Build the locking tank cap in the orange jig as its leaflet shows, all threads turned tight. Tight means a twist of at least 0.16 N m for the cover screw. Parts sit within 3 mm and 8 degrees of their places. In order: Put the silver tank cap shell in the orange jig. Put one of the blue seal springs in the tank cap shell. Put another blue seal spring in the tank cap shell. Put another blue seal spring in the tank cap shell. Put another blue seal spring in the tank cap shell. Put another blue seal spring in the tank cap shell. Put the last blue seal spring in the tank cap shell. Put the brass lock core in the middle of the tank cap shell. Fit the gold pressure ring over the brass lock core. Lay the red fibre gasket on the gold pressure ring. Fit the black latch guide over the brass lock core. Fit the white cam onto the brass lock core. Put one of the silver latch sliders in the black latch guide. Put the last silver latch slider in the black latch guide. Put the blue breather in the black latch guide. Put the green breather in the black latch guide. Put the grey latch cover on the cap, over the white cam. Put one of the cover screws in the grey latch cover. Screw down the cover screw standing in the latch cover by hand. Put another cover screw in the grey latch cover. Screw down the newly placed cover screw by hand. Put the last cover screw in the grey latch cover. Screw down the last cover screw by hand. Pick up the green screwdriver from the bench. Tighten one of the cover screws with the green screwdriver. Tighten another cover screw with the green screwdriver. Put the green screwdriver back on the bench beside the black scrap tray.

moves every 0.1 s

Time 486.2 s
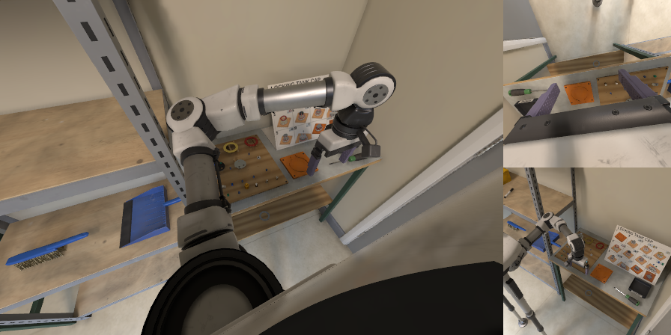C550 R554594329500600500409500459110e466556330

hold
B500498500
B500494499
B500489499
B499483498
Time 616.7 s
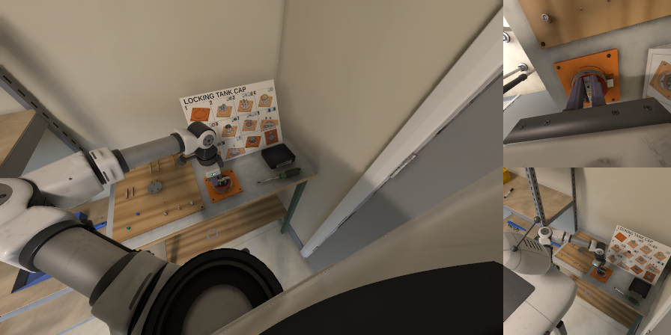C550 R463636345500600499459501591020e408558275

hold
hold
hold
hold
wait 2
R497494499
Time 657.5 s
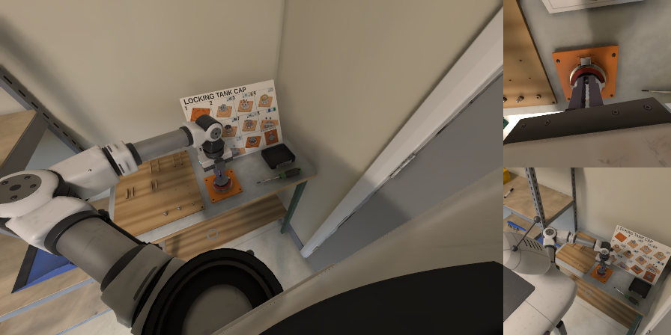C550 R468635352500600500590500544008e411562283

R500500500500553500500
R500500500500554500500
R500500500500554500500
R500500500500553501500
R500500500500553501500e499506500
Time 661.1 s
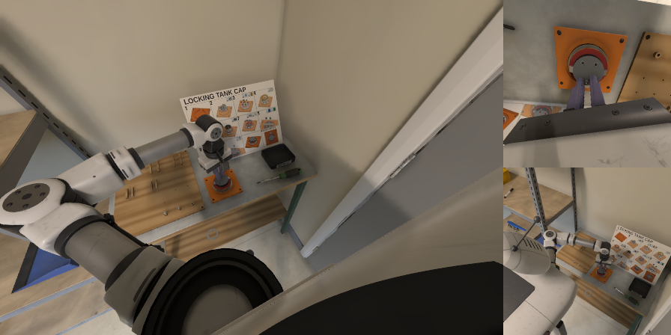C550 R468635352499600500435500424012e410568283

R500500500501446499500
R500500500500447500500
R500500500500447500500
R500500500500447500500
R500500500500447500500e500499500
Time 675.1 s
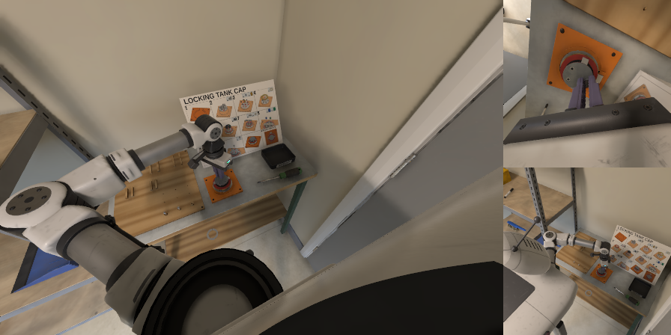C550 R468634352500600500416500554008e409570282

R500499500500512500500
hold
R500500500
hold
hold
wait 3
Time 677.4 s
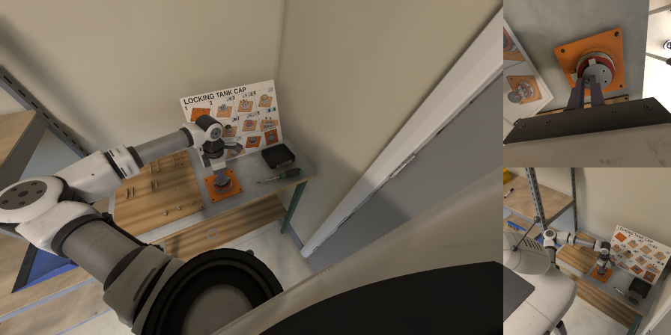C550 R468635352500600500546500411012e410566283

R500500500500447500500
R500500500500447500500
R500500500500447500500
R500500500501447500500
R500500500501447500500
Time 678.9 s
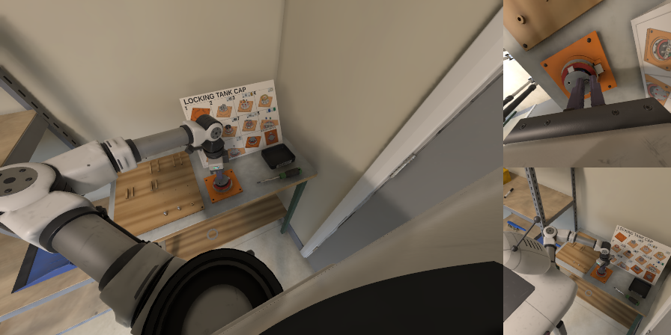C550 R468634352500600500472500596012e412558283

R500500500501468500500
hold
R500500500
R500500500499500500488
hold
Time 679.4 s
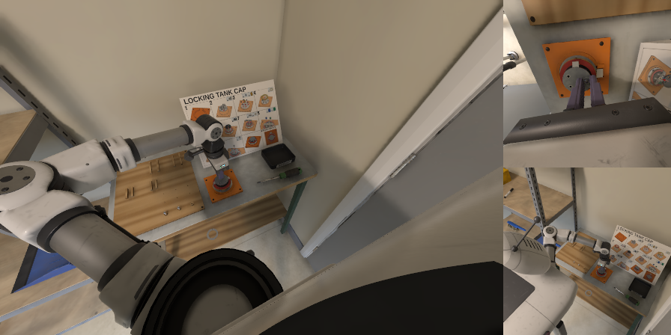C550 R468634352500600500446500584012e412557283

hold
hold
hold
hold
hold
hold
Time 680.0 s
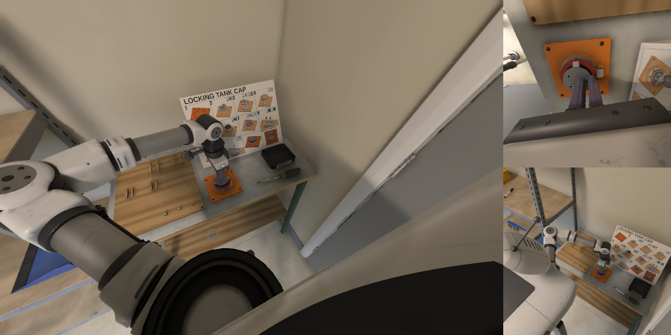C550 R468634352500600500446500584007e412557283

R500500500500521500500
R500500500500542500500
R500500500500550500500
R500500500500550500500
R500500500500550500500
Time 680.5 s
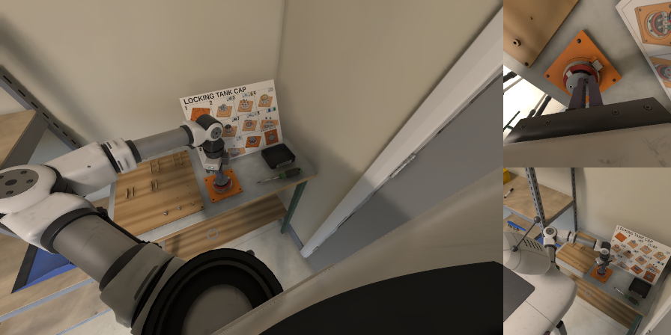C550 R468634351499600500520500598007e411559283

R500500500500551500500
R500500501500551500500
R500500501500550500500
R500500500500550500500
R500500500500551500500e498509499
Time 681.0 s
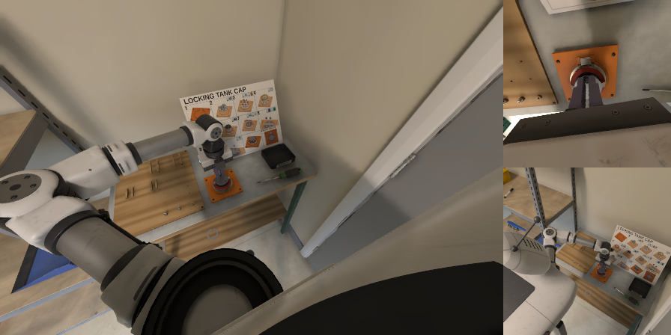C550 R468634352500600500591500542007e411562283

R500500500500551500500
R500500500500550500500
R500500500500550500500
R500500500500551500500
R500500500500551500500
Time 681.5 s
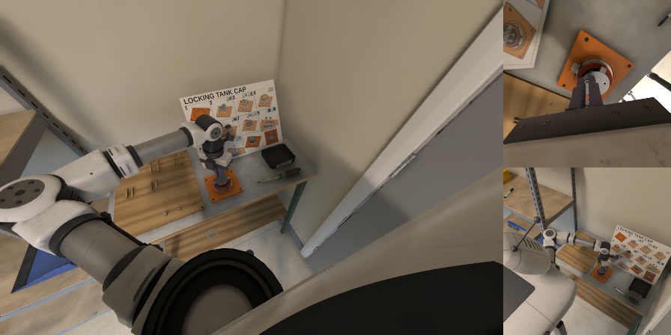C550 R468634352500600500588500452008e410565282

R500500500500550500500
R500500500500550500500
R500500500500548500510
R500500500500531500504
hold
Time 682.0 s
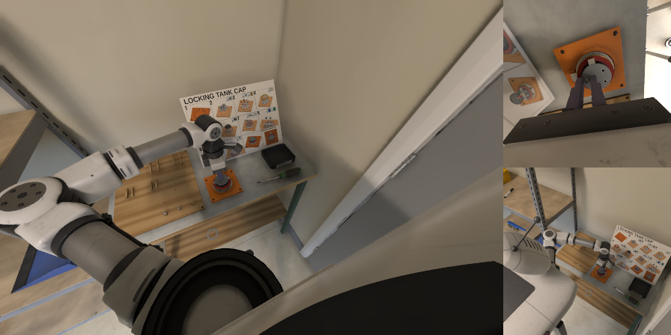C550 R468634352500600500533500406018e410566282

hold
hold
hold
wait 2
R498494498500499500500
R494489495500498500500
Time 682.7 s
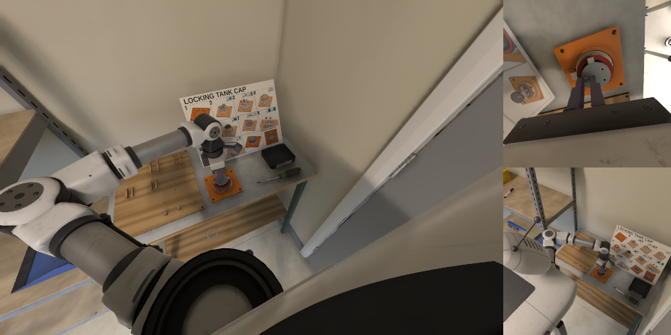C550 R467633351500600500534500406012e410566282

R485489487500494500500
R475492478500490500508
R468496472500487500500
R464498469500486500500
R463499468499486500500e490501452
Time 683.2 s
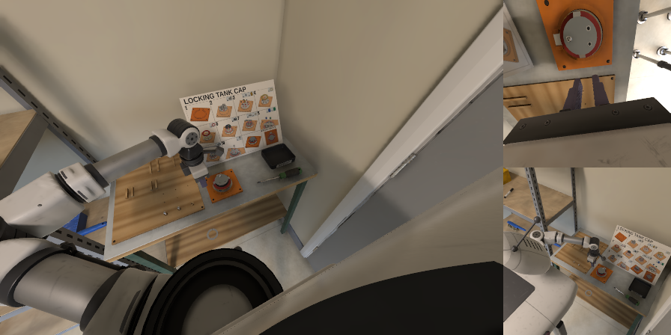C550 R452630338500600501553501415020e404563264

R463500467499486500500
R464502468499485500500
R466504469499486500500
R470510474500489500500
R477516480500491501500
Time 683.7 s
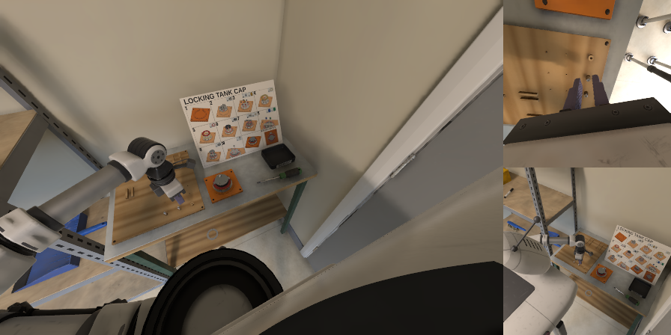C550 R434633322500600500571500430020e403564239

R487517489
R496514496499498500500
R500508500
R500503500500500500500
hold
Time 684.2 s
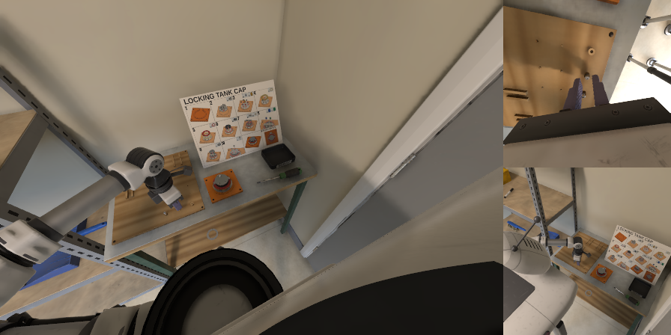C550 R432638320500600500574500432020e403567236

hold
hold
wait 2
R500505500
R500509501
R500510501
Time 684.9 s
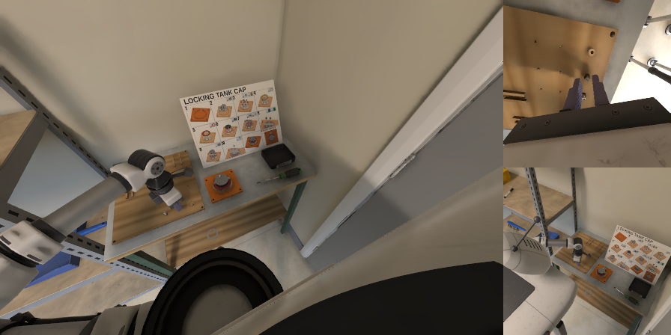C550 R432640321500600500574500432020e403568236

R500509500
R500506500
hold
R500500500
R500500500500500500480
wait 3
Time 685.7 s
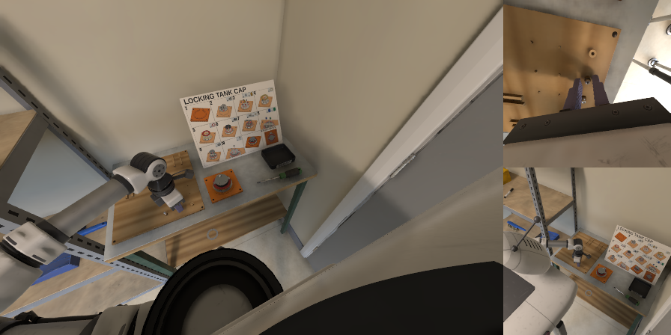C550 R432642321500600500574500432020e402569236

hold
hold
hold
hold
R500491500
R501481500
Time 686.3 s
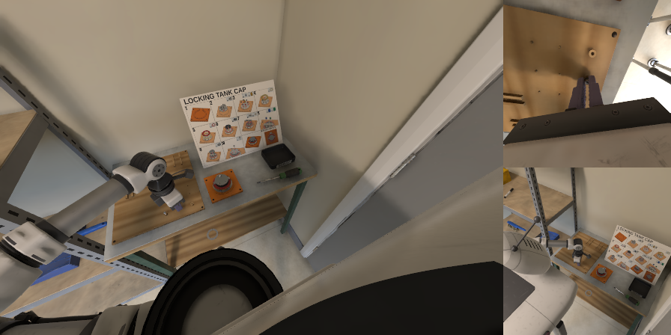C550 R432641321500600500574500432008e402568236

R504473502
R509471506500499500500
R522477514500498500500
R534486521500497500500
R543493526500497500500
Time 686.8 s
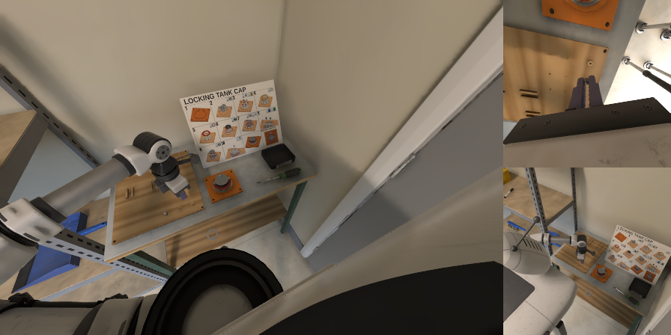C550 R441629326500600500575500434008e403561245

R546498528500496500500e503500551
R547500528500496500500
R547500528500496499500
R544501527501497499500
R539503523501497500500
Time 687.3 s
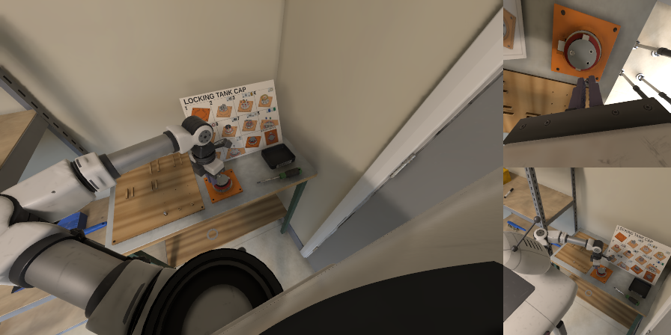C550 R466628341500600500580500440008e407561272

R527506516500498500500
R515508509
R506506504
R501502501
hold
hold
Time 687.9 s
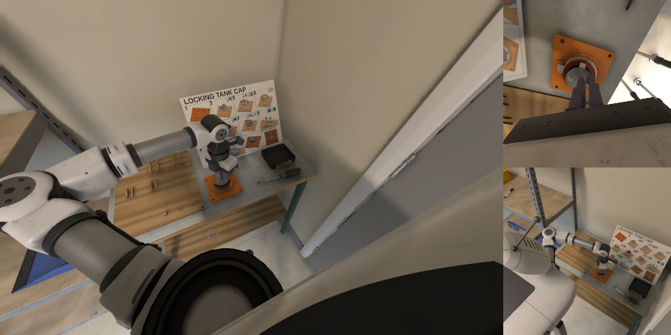C550 R473631346500600500581500441008e410562282

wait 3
R500504500
R499508500
R500509499
R500507499
R500504500
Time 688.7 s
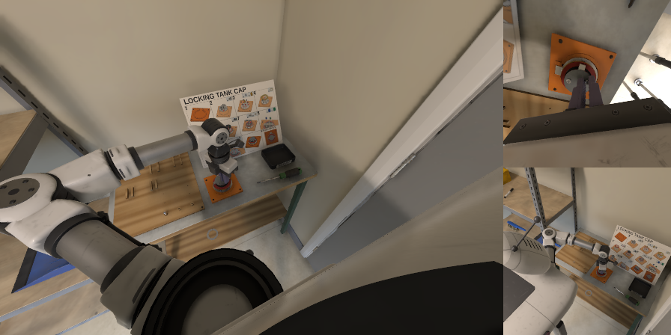C550 R473634345500600500581500441008e410563282

R500502500
hold
hold
R500501500500522500500
R500501500500545500500
R500501500500554500500
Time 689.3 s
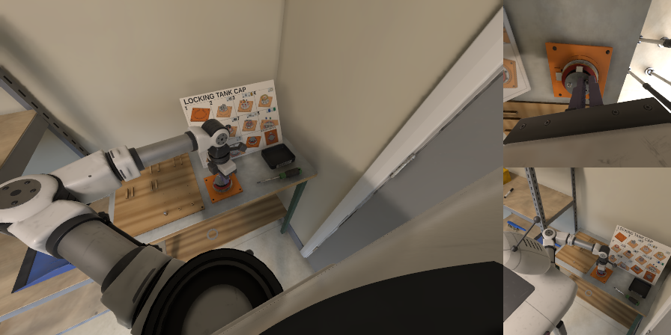C550 R473634345500600500559500419008e410564282

R500501500500554500500
R500501500500555500500
R500501500500555500500
R500501500500555500500
R500501500500555500500
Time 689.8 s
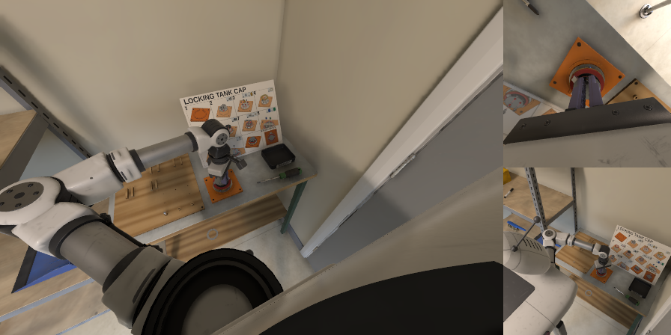C550 R473634345500600500464500407008e410566282

R500501500500555500500e499509500
R500501500500555500500
R500501500500555500500
R500501500500555500500
R500501500500555500500
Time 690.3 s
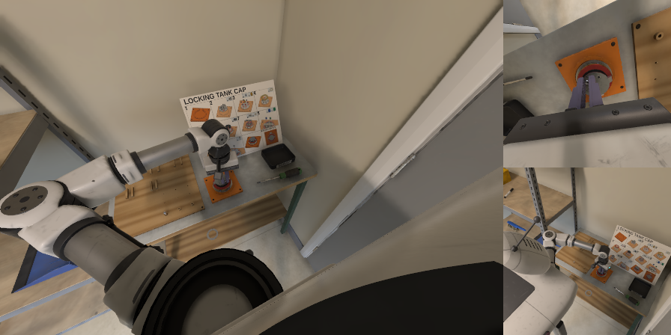C550 R473634345500600500402500481008e409569282

R500501500500555500500
R500501500500554500500
R500501500500551500510
R500500500500533500504
hold
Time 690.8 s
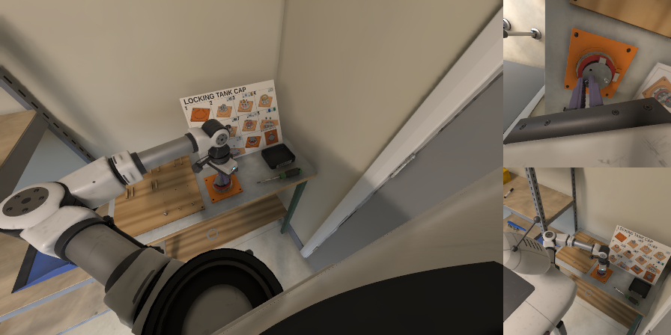C550 R473634345500600500423500563008e409569282

hold
hold
hold
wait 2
R500500500500478500500
R500500500500457500500
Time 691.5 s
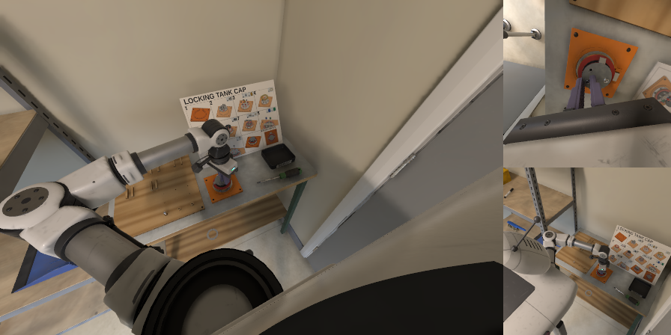C550 R473634345500600500416500555012e409569282

R500500500500448500500
R500500500500447500500e499501499
R500501501500447500500
R500501501500447500500
R500500500500447500500
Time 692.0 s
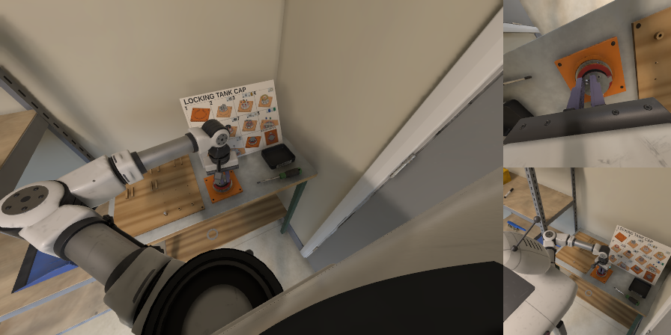C550 R473635345500600500408500462012e409568282

R500500499500447499500
R500500500500447499500
R500500500500447500500
R500500500500446501500
R500500500500446500500e501498501
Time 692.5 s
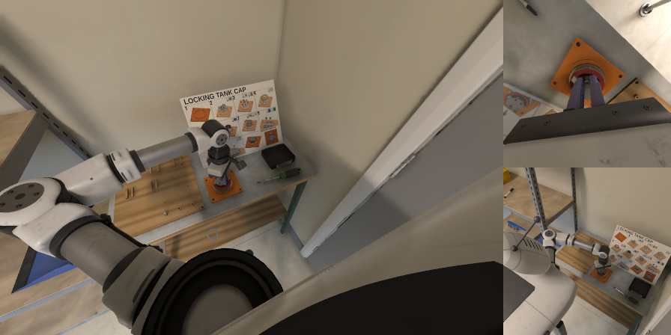C550 R473635345500600500481500402012e410566282

R500499500500447500500
R500500500500447500500
R500500500500447500500
R500500500500447500500
R500500500500447500500
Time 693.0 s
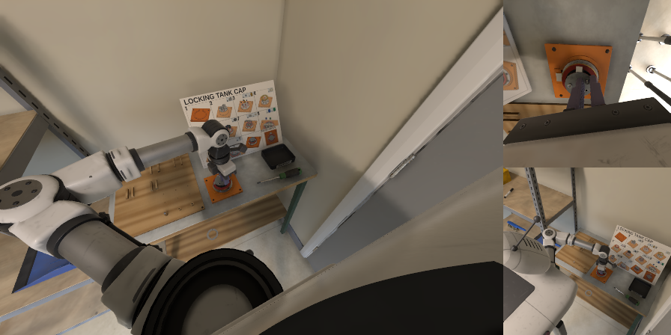C550 R473635345500600500571500430012e410564282

R500500500500447500500e500497499
R500500500500447500500
R500500500500447500500
R500500500500447500500
R500500500500447500500e501495500
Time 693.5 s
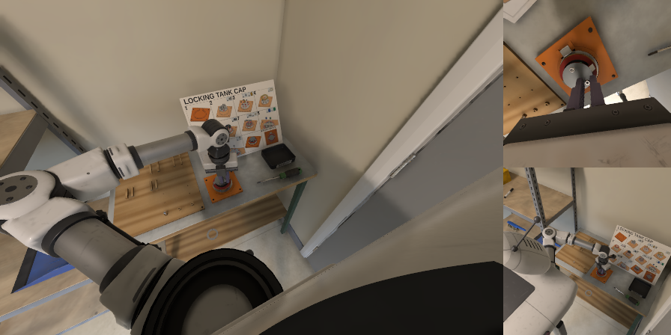C550 R473634345500600500598500520012e410561282

R501500500500447500500
R501500500500447500500
R500500500500447500500e501495500
R499500500500447500500
R500500500500447500500
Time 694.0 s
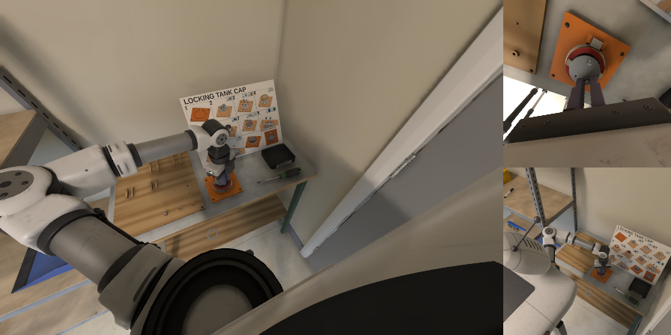C550 R473634345500600500538500593012e411558282

R500500500500447500500
R500500500500447500500e502494501
R500499500500450500500
R500500500500468500500
R500500500
